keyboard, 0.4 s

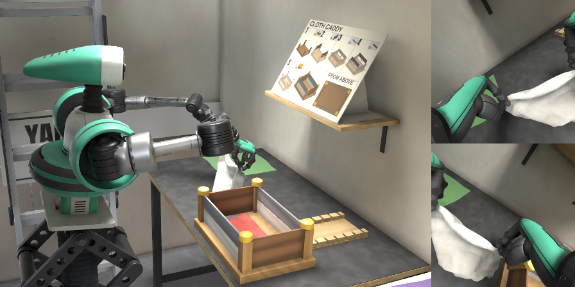R 108 703 1724, -2 99 11, 93 -2 37, 0, tips 13 40 121, 24 45 124, 4 50 122, -10 43 56, -22 42 51. L 40 702 1895, 5 99 -10, -92 1 -38, 0, tips 12 -47 119, 22 -42 122, 6 -59 122, -10 -43 56, -22 -42 51. Base. Camera 1660, 1 34 94, 100 -2 0

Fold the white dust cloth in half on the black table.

R> a2 r28 L> a3 r29
